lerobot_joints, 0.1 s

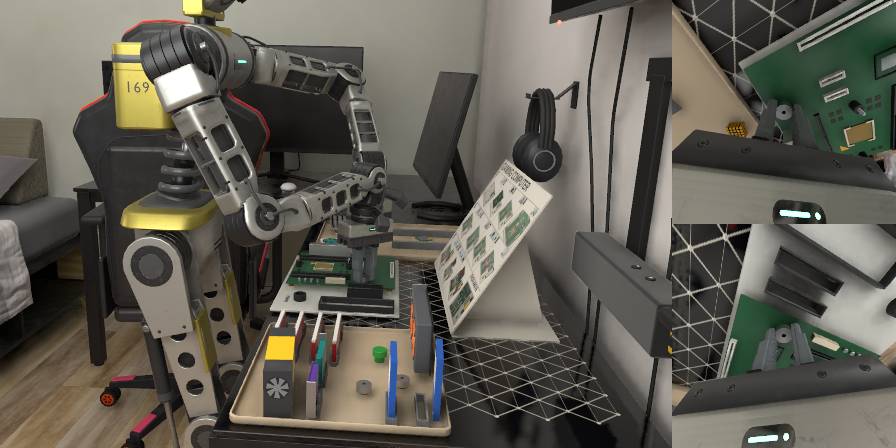R joints 24 4 -48 90 20 -102 102, 372 -16 798, 0 0 -100, -80 -60 0, 21. L joints 82 34 -125 102 -108 54 -144, 377 160 799, 0 0 -100, -64 -77 0, 21. Torso joints 478. Base. Camera 392 -1267 1228, -6 97 -25, 100 7 2
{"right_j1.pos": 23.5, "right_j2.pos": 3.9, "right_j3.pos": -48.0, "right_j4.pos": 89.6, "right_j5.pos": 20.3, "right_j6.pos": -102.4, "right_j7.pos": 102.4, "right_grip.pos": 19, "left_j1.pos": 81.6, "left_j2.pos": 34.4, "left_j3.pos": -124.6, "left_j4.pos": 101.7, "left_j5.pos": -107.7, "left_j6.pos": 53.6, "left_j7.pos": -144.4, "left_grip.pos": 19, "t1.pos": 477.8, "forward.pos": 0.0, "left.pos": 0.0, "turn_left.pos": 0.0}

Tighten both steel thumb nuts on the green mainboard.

{"right_j1.pos": 19.6, "right_j2.pos": -0.2, "right_j3.pos": -42.0, "right_j4.pos": 89.8, "right_j5.pos": 13.2, "right_j6.pos": -104.4, "right_j7.pos": 125.8, "right_grip.pos": 0, "left_j1.pos": 83.6, "left_j2.pos": 33.6, "left_j3.pos": -127.3, "left_j4.pos": 102.1, "left_j5.pos": -106.7, "left_j6.pos": 51.8, "left_j7.pos": -164.0, "left_grip.pos": 0, "t1.pos": 476.7, "forward.pos": -0.2, "left.pos": 0.0, "turn_left.pos": 0.0}
